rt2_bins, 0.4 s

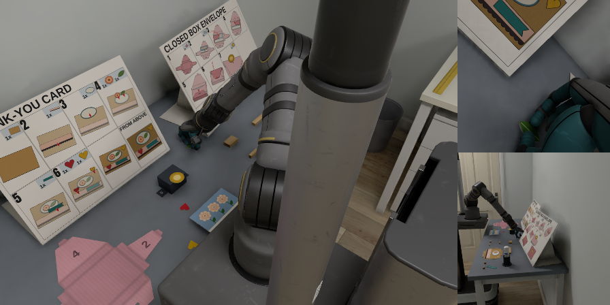R 485 -227 -1, 0 0 -100, 100 -6 0, 3, tips 15 27 90, 15 49 91, 5 37 55. Base. Camera -127 352 765, 45 -57 -69, -78 -62 0

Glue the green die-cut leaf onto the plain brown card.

0 128 116 181 128 128 128 255 127 125 130 128 131 130 128 129 127 128 128 128
